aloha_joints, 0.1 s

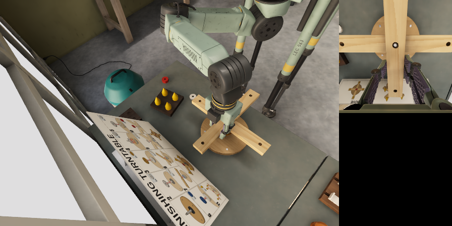R joints 37 104 -77 107 -72 98 -107, 662 148 118, 0 0 -100, 1 100 0, 39. Torso joints 568. Base. Camera 914 292 661, -27 -47 -84, -73 67 -14
[0.645, 1.820, -1.340, 1.861, -1.261, 1.712, -1.866, 0.33, 0.568, 0.000, 0.000, 0.000]

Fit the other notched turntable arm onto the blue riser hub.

[0.646, 1.806, -1.355, 1.872, -1.275, 1.699, -1.863, 0.25, 0.568, 0.000, 0.000, 0.000]
